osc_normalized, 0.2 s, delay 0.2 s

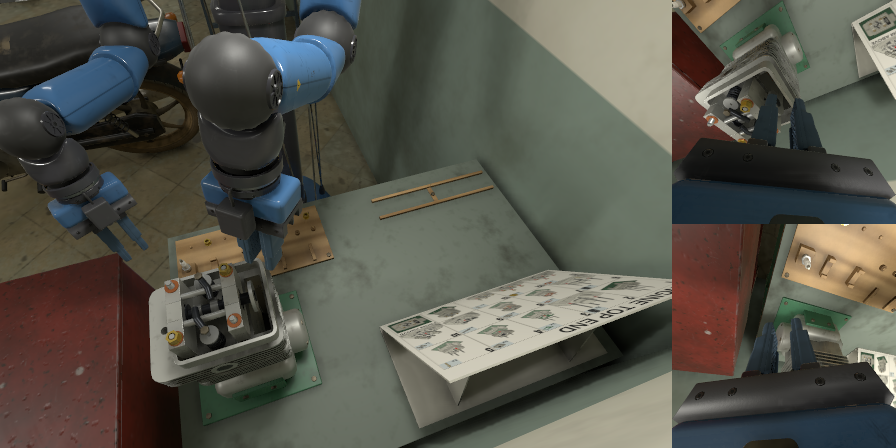R 469 -227 202, 25 15 -96, -61 79 -4, 20. L 581 12 320, 18 -7 -98, 49 87 3, 20. Base. Camera 803 72 714, -54 9 -84, 15 99 1

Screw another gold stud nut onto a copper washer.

[-0.166, 0.084, -0.223, -0.087, 0.067, 0.186, 0.58, -0.106, 0.228, -0.087, -0.056, -0.071, 0.049, 0.58, 0.000, 0.000, 0.000]
